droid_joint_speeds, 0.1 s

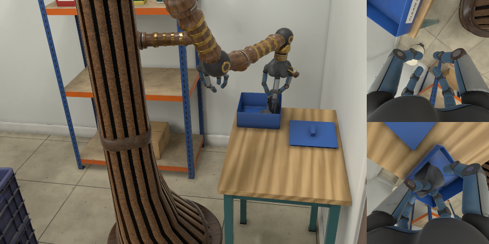R joints -34 24 7 71 2 -98 -126, 613 85 144, -9 4 -99, -90 43 10, 2, tips 0 -2 173, 64 0 179, -1 19 180, -64 0 179. L joints -38 -36 26 123 7 -76 71, 389 304 128, 27 6 -96, -57 -79 -21, 45, tips 0 32 179, 32 0 179, 0 -32 179, -32 0 179. Torso joints 646. Base. Camera -151 -1576 1054, 16 85 -50, 97 -22 -7

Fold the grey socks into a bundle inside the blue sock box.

[-0.22, -0.23, -0.12, 0.18, -0.25, 0.25, 0.53, 1.00, 0.000, 0.000, 0.000, 0.000, 0.000, 0.000, 0.000, 0.000, 0.000, 0.000, 0.000, 0.000, 0.00, 0.01, 0.01, -0.01, 0.00, -0.01, 0.00, 0.77, 0.000, 0.000, 0.000, 0.000, 0.000, 0.000, 0.000, 0.000, 0.000, 0.000, 0.000, 0.000, 0.000, 0.000, 0.000, 0.00]
